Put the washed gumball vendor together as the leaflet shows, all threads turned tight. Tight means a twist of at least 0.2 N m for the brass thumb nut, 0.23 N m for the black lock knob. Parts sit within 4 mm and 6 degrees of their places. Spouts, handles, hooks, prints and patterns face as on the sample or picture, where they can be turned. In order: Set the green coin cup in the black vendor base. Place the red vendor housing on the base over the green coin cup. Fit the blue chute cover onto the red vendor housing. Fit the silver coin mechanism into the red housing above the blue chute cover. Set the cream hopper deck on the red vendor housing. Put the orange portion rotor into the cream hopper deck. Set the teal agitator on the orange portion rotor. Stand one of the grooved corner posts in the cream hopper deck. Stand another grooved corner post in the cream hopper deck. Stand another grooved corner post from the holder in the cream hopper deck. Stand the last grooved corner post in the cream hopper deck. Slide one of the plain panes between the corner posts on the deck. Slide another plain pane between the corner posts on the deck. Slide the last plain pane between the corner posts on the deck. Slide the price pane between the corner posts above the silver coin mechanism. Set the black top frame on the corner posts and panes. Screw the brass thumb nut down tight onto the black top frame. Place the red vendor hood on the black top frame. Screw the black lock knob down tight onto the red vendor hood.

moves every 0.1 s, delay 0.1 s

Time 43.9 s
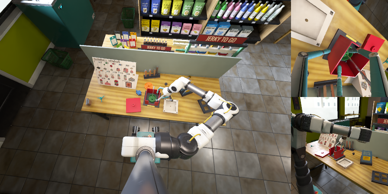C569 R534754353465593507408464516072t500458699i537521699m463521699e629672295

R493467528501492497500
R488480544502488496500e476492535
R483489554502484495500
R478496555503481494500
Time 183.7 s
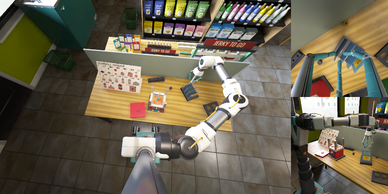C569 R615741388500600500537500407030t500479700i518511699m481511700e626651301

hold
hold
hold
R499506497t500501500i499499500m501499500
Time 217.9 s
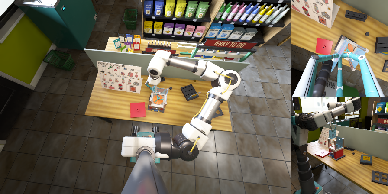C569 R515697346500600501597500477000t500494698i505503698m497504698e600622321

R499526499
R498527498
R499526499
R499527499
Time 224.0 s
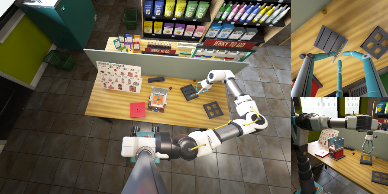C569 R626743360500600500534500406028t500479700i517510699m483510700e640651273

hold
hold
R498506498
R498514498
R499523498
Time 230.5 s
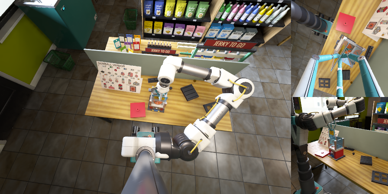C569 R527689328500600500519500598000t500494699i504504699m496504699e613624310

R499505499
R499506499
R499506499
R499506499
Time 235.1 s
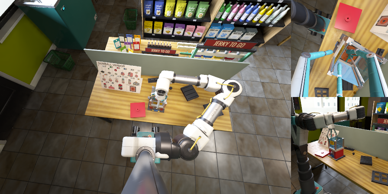C569 R527721328501600499520500598054t500466699i529517699m471517699e613638315

R499483499
R502470499501501500500
R508457500501503500500e511482484
R518453502500507500500e518481476
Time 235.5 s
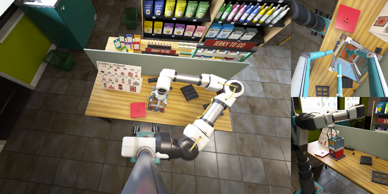C569 R527716327501600500520500598054t500466699i529517699m471517699e613636314

R530457504500511500500
R540473505500515500500
R548494506500518500500
R552513506500520500500
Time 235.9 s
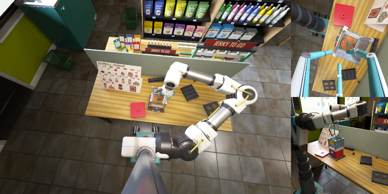C569 R539701329500600500534500594054t500466699i529517699m471517699e621631304

R555523506500521499500
R556527505500522499500e532523452
R556528504500522499500e528521451
R556528503500522499500
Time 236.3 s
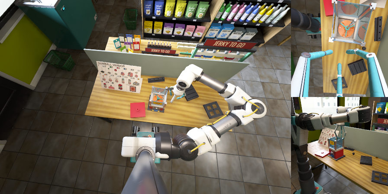C569 R557708331500600500555500583054t500466699i529517699m471517699e633639288

R556528503501521499500
R557528503501521499500
R557528502501521500500
R557528501500521500500
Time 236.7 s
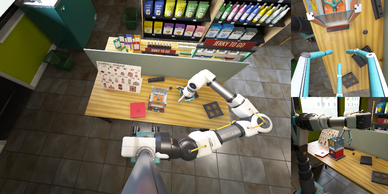C569 R580720333500600500578500563054t500466699i529517699m471517699e640646272

R556528500500521499500
R556528500500522499500
R556527499501522499500
R557527498501522499500
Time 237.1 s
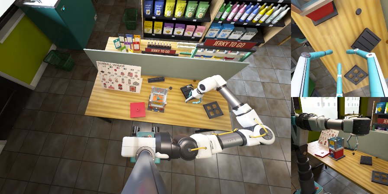C569 R601731333500600499592500540054t500466699i529517699m471517699e644652258

R557528498501521499500
R557528497500521500500
R557528496500521500500
R557527495501522499500
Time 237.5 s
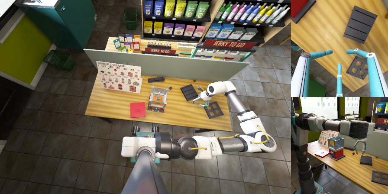C569 R621741333500600499599500514054t500466699i529517699m471517699e644655249

R556527495501522499500
R556527494501521499500
R556527494501521499500
R557527493501521499500
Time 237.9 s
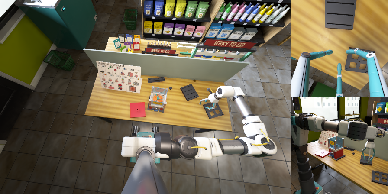C569 R640750331500600500599500490054t500466699i529517699m471517699e644656245

R557527492500521499500
R554527491500520499500
R549525492500519499500
R539523493501515499500
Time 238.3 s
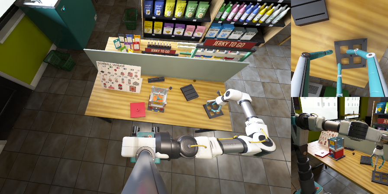C569 R663762328500600499592500462054t500466699i529517699m471517699e644656246

R526519495501511499500
R514514497
R505507498
R501502498500501500500
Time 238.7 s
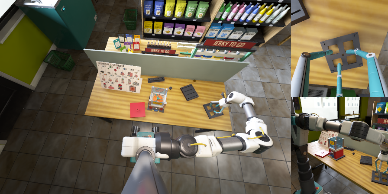C569 R672769327500600500587500450054t500466699i529517699m471517699e643658250

hold
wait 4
R498498500
hold
hold
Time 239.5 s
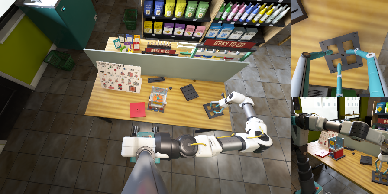C569 R672770327500600500586500450054t500466699i529517699m471517699e643658251

R498498499
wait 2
R498504499
R498510498
R498515498
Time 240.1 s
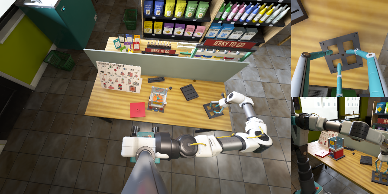C569 R672770327500600500586500450054t500466699i529517699m471517699e643658251

R498516498
R498514499
R499511499
R499507499
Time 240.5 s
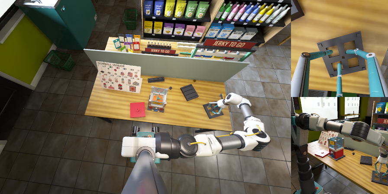C569 R672776327500600500586500450054t500466699i529517699m471517699e643659253

R498503499
hold
hold
hold
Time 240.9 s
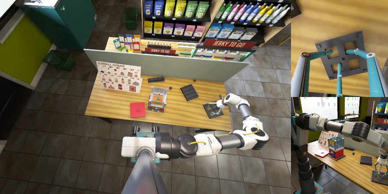C569 R672779327500600500586500450054t500466699i529517699m471517699e643660254

Rt500502500i498499500m502499500
Rt500504500i496498500m504498500
Rt500504500i496498500
Rt500504500i496498500m504498500
Rt500504500i496498500m504498500
Rt500504500i496498500m504498500
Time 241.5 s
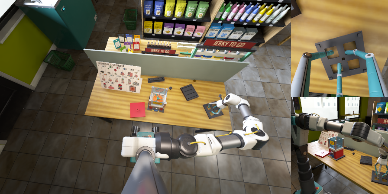C569 R672779327500600500586500450047t500470699i526515699m474515699e643660254

Rt500504500i501500500m499500500
Rt500504500m499501500
Rt500504500
Rt500504500
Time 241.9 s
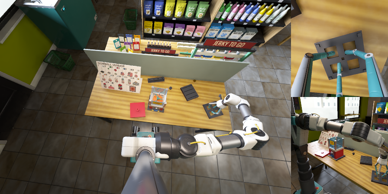C569 R672779327500600500586500450042t500476699i525514700m474514700e643660254

Rt500504500
Rt500504500
Rt500504500
Rt500504500
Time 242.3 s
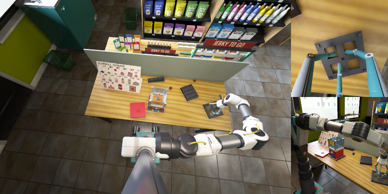C569 R672779327500600500586500450039t500481699i526514699m474515700e643660254

Rt500504500
Rt500504500
Rt500504500
Rt500504500
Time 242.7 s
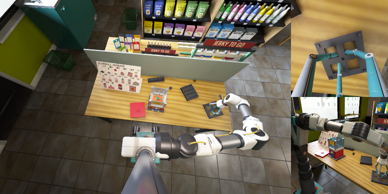C569 R672779327500600500586500450036t500486699i526514699m474515700e643660254

Rt500504500
Rt500504500
Rt500499500i499500500m501499500
Rt500504498i492496498m508495498
Rt500508496i487492496m514492496
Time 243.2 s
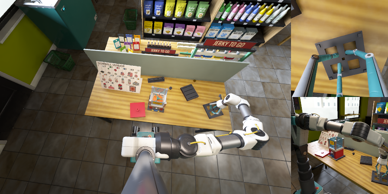C569 R672779327500600500586500450033t500491699i526515699m475515700e643660254

Rt500512495i484491495m516491495
R499497499t500511496
R499490499
R499482499i486491496m514491496
R498476499
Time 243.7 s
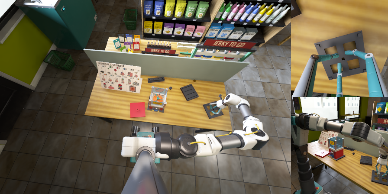C569 R672778327500600500586500450029t500492698i523514699m477514699e643659254

R498475499
R498481499
hold
hold
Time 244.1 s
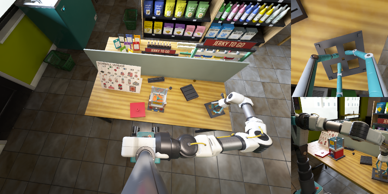C569 R672771327500600500586500450028t500492698i523514699m477514699e643658251

hold
R490492503500498500500
R480486507500496500500
R466477512500493499500
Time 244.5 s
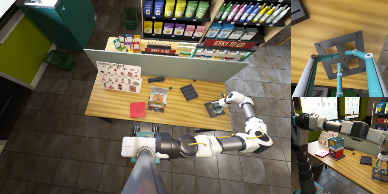C569 R671770327500600500587500450028t500492698i523514699m477514699e643658250

R456472515500490499500
R449467518500489500500
R446465518500488500500
R444464517500488500500
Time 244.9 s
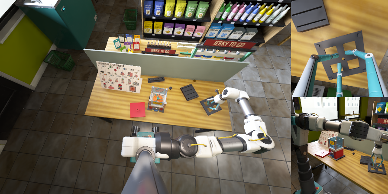C569 R655759334501600500592500461028t500492698i523514699m477514699e644656249

R444464516500488500500
R444464515500488500500
R444464514500488500500
R443464512500487500500
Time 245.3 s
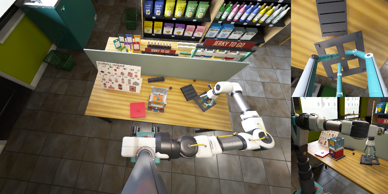C569 R636747340501600501597499476028t500492698i523514699m477514699e644655252

R442464511499487500500
R443464510499488500500t500509497i486490496m514490496
R443464509499488500500e497492525
R443465506500488500500e496490526
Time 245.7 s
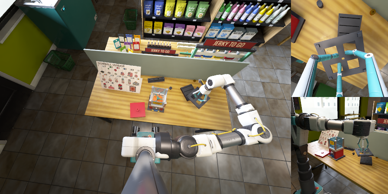C569 R615734344502600500600498492028t500492698i523513699m477513699e643654259

R442464505500487500500e494488528
R442464503500488500500
R442464503500488500500
R442464502500488500500
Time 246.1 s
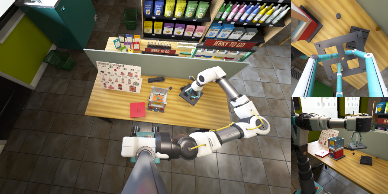C569 R598723346502600501600498505028t500492698i523513699m477513699e641650269

R442464500499487500500
R442464499499487500500
R442464498500488500500e482482535
R442464496500488500500
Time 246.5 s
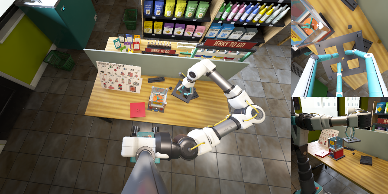C569 R575709347502600501597498523028t500492698i523513699m477513699e636646283

R441465494500488500500
R440469493499487500500
R438474492500487500500
R437483489500487500500
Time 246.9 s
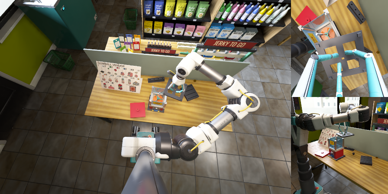C569 R556698346502600501593497536028t500492698i523513699m477513699e627638297

R437492488500487500500e465486536
R443500488499488500500
R453505489499490500500
R469510492500493501500
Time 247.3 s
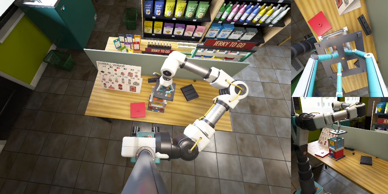C569 R533695342503600501585497552028t500492698i523513699m477513699e615633312

R484511495
R494509498
hold
hold
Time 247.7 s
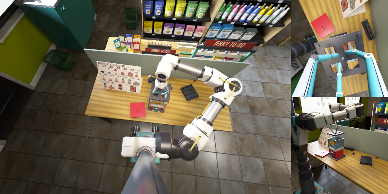C569 R527699341502600501583498556028t500492698i523513699m477513699e610634317

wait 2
Ri487491496m513490496
hold
R499500498
hold
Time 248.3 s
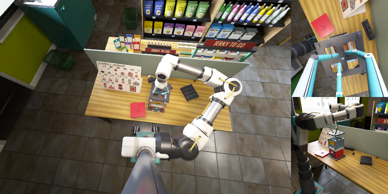C569 R527699341502600501583498556028t500491699i523513699m476512699e610634317

hold
R499499499
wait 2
R500500499500499500500
R500501499500499501500
R500504499
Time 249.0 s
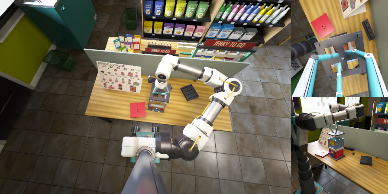C569 R527700341502600501583498556028t500491699i523513699m476512699e610635317

R499506499i488490496
R499507499
R498507499
R499504499
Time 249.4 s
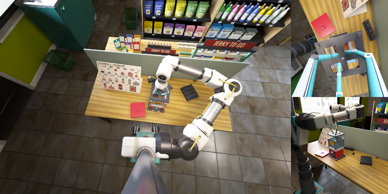C569 R527702341501600501583499556029t500491699i524512699m477512699e611636316

R499502499
hold
hold
hold
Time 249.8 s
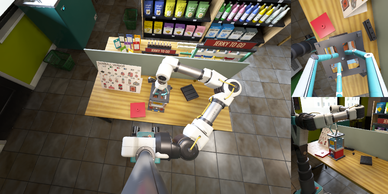C569 R527704341501600501583499556029t500491699i524512699m477512699e611637316

R499508499
R499517499500501500500
R499522499
R499519499
R499516499
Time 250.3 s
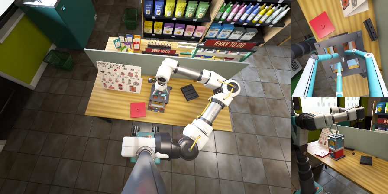C569 R527708341501600501583499556029t500491699i524512699m477512699e611639317

R499512499500500500500
R499510499
R499508499
R499506499
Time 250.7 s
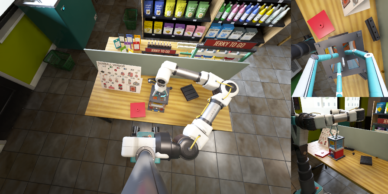C569 R527714341501600501583499556029t500491699i524512699m477512699e612642317

Re503500498
hold
hold
hold
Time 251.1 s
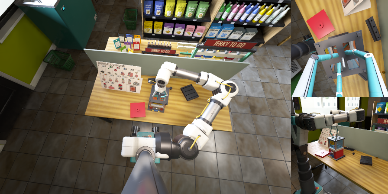C569 R527715341501600501583499556028t500491699i524512699m477512699e612642317

Rt500505498i493496498m507495498
Rt500499500i500500501m500500501
Ri501500500m499500500
Rt500499500i501501500m499501500
Rt500498500i502501500m498501500
Rt500497500i502501500m498501500
Rt500486500i507505500m493504500
Rt500483500i505504500m495504500
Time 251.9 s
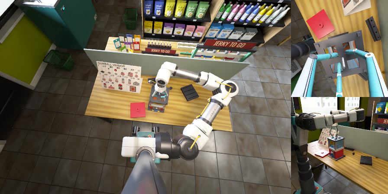C569 R527716341501600500583499556035t500488699i526514699m474514699e612642317

Ri503503500m498502500
Ri499500500m502500500
Rt500499501i497499500m503499500
Ri496498500m504498500
R498495499i496498500
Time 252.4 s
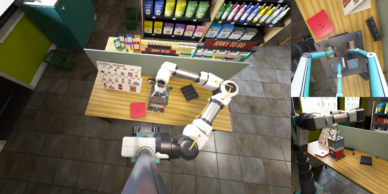C569 R527716341501600500583499556053t500471699i531517699m471517699e612642317

R498488499
R498478499
R499468499
R499461499
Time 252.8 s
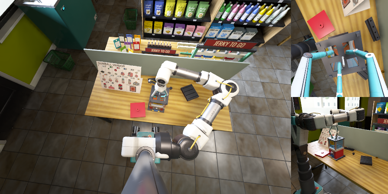C569 R527712341501600500583499556047t500471700i526515699m474515699e612641317

R499459499
R499464499e501482495
R498472498
R499482498
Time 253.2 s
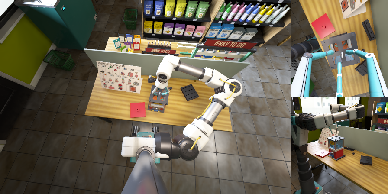C569 R527699341501600501583499556047t500471700i526515699m474515699e611635316

R499491499
hold
hold
hold
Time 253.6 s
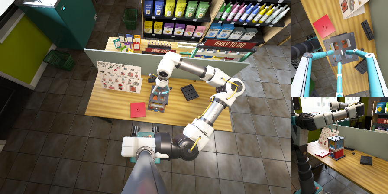C569 R527695341501600501583499556047t500471700i526515699m474515699e611632315

B500499500
B502491500
B504478499
B507463498
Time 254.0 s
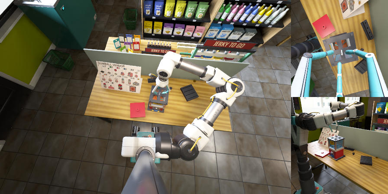C569 R529694341501600501583498556047t500471700i526515699m474515699e613632315

B510451497
B511445497
B511445497
B510449498
